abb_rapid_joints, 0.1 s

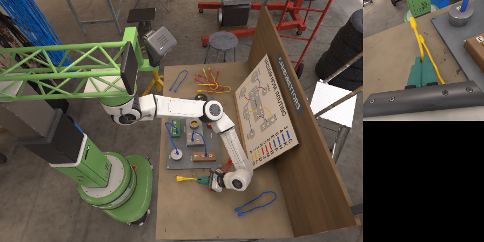R joints -15 71 119 71 -118 -97 -41, 618 -168 65, -78 19 -59, 24 97 0, 5. Torso joints 482. Base. Camera 592 -495 1125, -5 55 -84, 100 0 -7
MoveAbsJ [-15.2,71.5,119.0,70.8,-117.9,-96.9,-40.5], vmax, fine, tool0;
g_MoveTo 4.6;
Set_torso [482.4];
Set_base [0.0,0.0,0.0];

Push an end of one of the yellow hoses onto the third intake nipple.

MoveAbsJ [-16.1,70.9,118.5,70.8,-120.4,-94.3,-44.3], vmax, fine, tool0;
g_MoveTo 0.4;
Set_base [0.1,0.0,0.0];
